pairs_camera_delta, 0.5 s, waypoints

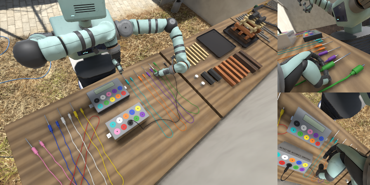R -87 -93 661, 39 92 3, -7 -1 100, 11, tips 14 23 91, 15 56 92, 5 37 63. L 131 -146 968, -44 -4 90, 80 -47 37, 3, tips 16 -27 90, 17 -49 91, 5 -36 61. Base. Camera 1584, 14 -46 -88

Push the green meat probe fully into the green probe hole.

R: position x=+0 y=+0 z=+0 grip=-1 thumb thumb_x=+0 thumb_y=+0 thumb_z=+0 index index_x=+0 index_y=+0 index_z=+0 middle middle_x=+0 middle_y=+0 middle_z=+0 | L: position x=+2 y=+25 z=-71 rotation rx=-9.1 ry=+3.5 rz=-0.6 grip=-3 thumb thumb_x=-1 thumb_y=-8 thumb_z=-2 index index_x=-1 index_y=+7 index_z=-3 middle middle_x=+0 middle_y=+0 middle_z=-5 | base forward=+0 left=+0 turn_left=+0.0
